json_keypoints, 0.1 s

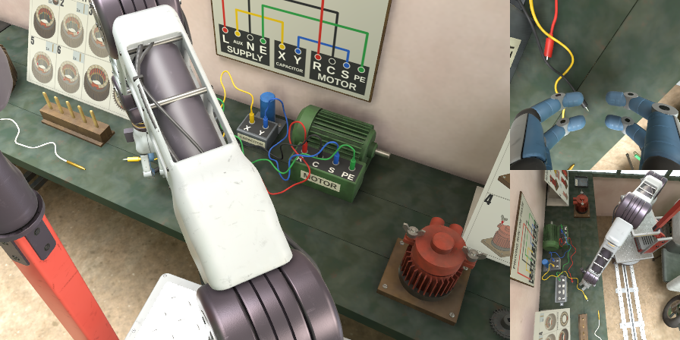R 630 448 47, 2 -2 -100, -86 -51 -1, 28, tips 19 -22 130, 18 22 131, -18 21 131, -18 -22 131. Base. Camera -11 -83 965, 59 26 -76, 37 -93 -2
{"arm": {"points": [626.9, 450.0, 167.3, 650.1, 460.0, 47.6, 609.0, 435.9, 47.1], "thumb": [18.6, -22.0, 130.3], "index": [18.4, 21.7, 130.6], "middle": [-18.4, 21.3, 130.5], "ring": [-18.4, -21.6, 130.8]}, "base": [0.0, 0.0, 0.000]}

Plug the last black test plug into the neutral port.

{"arm": {"points": [631.5, 447.8, 163.4, 652.1, 459.9, 43.4, 610.4, 436.0, 43.4], "index": [18.4, 21.9, 130.8], "middle": [-18.4, 21.2, 130.6], "ring": [-18.4, -21.7, 131.0]}, "base": [0.0, 0.1, 0.000]}
